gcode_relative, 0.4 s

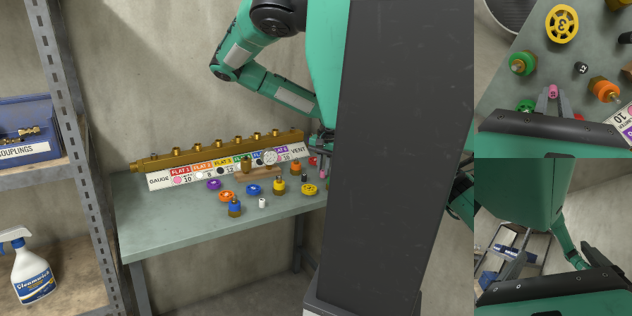R 158 25 331, -13 79 60, 90 -16 41, 110. L 467 233 34, 1 0 -100, 17 99 0, 19. Base. Camera -581 -16 609, 77 45 -45, 49 -87 -2

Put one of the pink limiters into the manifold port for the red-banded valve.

T2 G91 G1 X-11.9 Y26.8 Z55.7 A-0.1 B0.0 C3.0 S14.5
